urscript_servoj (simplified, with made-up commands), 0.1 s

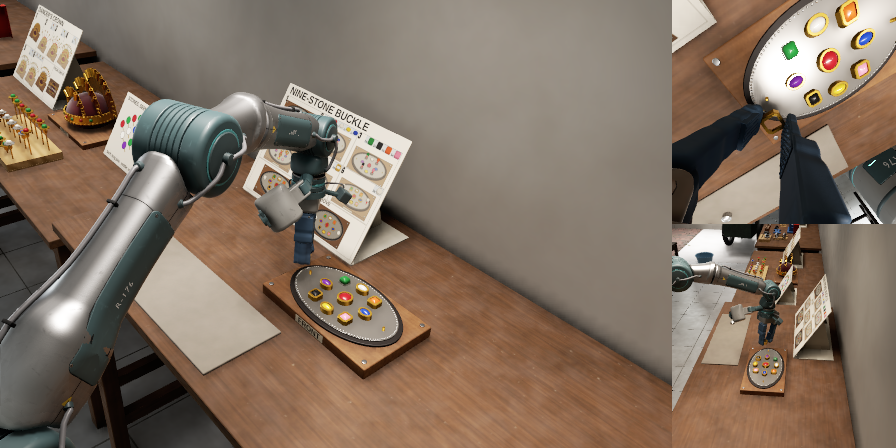R joints -11 53 61 -3 76 -108, 689 120 93, -15 -8 -98, -85 -50 18, 28. Torso joints 158. Base. Camera -77 -452 785, 71 46 -54, 58 -81 7
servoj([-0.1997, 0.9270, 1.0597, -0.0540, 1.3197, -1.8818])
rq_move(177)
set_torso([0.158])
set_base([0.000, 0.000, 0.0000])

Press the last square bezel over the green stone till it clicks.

servoj([-0.1329, 0.9961, 0.9466, -0.0760, 1.3640, -1.9614])
rq_move(216)
set_base([0.000, 0.000, -0.0001])
